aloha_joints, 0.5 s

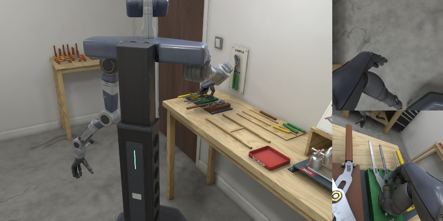R joints 12 74 -49 8 85 -91 -109, 619 -182 893, -1 4 -100, -17 99 4, 3, tips 18 33 106, 18 58 107, 6 44 70, -10 40 63, -21 39 57. L joints 90 12 -5 31 2 -34 -7, 107 468 496, -9 -47 -88, -15 -87 48, 96, tips 15 12 123, 21 -106 124, 4 -106 125, -13 -107 122, -28 -104 102. Torso joints 616. Base. Camera -1187 -453 1612, 87 26 -41, 29 -96 0
[1.571, 0.205, -0.086, 0.543, 0.042, -0.600, -0.120, 1.00, 0.015, 0.012, 0.123, 0.021, -0.106, 0.124, 0.004, -0.106, 0.125, -0.013, -0.107, 0.122, -0.028, -0.104, 0.102, 0.212, 1.285, -0.849, 0.147, 1.480, -1.591, -1.896, 0.03, 0.018, 0.033, 0.106, 0.018, 0.058, 0.107, 0.006, 0.044, 0.070, -0.010, 0.040, 0.063, -0.021, 0.039, 0.057, 0.616, 0.000, 0.000, 0.000]

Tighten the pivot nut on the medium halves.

[1.571, 0.203, -0.086, 0.546, 0.041, -0.601, -0.119, 1.00, 0.015, 0.012, 0.123, 0.021, -0.106, 0.124, 0.004, -0.106, 0.125, -0.013, -0.107, 0.122, -0.028, -0.104, 0.102, 0.297, 1.211, -0.846, 0.338, 1.465, -1.537, -1.726, 0.00, 0.020, 0.050, 0.097, 0.022, 0.043, 0.098, 0.007, 0.044, 0.065, -0.010, 0.040, 0.059, -0.021, 0.040, 0.053, 0.616, 0.000, 0.000, 0.000]
